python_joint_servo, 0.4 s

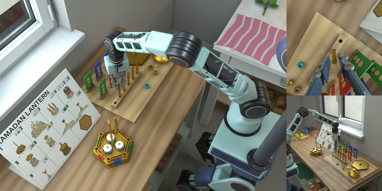R joints -28 46 -34 84 29 58 27, 595 57 125, 0 0 -100, 65 76 0, 25. Torso joints 343. Base. Camera 70 757 1242, 29 -51 -81, -87 -50 1
arm.servo_j([-0.481, 0.810, -0.591, 1.472, 0.500, 1.011, 0.479])
arm.gripper.move(0.025)
torso.move(0.343)
base.move(0.000, 0.000, 0.000)

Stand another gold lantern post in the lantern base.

arm.gripper.move(0.000)
